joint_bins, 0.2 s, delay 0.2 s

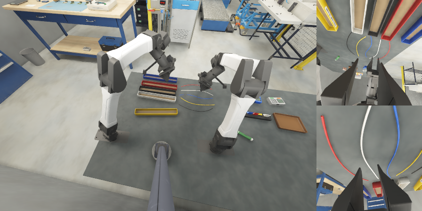R joints 1 31 84 64 63 -86, 462 -256 837, 0 46 -89, -100 6 2, 34. L joints 32 31 59 70 57 -55, 414 6 961, -5 -61 -79, 100 -6 -2, 45. Camera -91 7 1431, 53 6 -85, 11 -99 0

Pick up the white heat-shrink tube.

128 130 132 121 128 125 116 128 128 128 128 128 128 153
